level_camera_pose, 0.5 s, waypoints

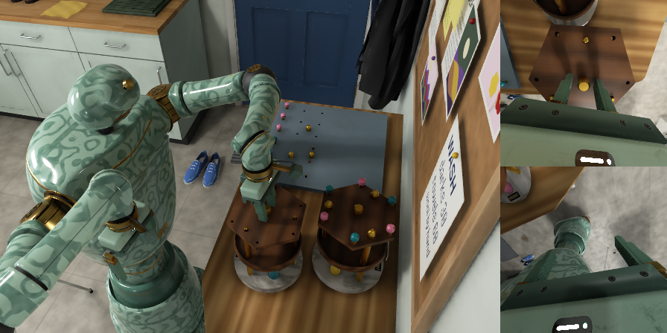R -291 771 503, 0 100 0, -41 0 -91, 110. L 2 777 620, 12 99 -6, -44 0 -90, 40. Base. Camera 1016, -4 71 70, 100 5 0
R427693376500600500459500409110 L501694405512599494456500410040 B500500500

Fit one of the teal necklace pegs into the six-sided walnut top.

L503684420513599494456500410034
